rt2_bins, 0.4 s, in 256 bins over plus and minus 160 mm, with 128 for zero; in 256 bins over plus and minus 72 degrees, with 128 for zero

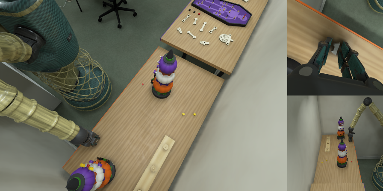R 484 -612 21, 0 0 -100, 25 97 0, 28. Base. Camera 809 -649 947, -7 38 -92, 99 15 -1

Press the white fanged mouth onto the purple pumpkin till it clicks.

0 128 128 128 128 128 128 236 128 128 128
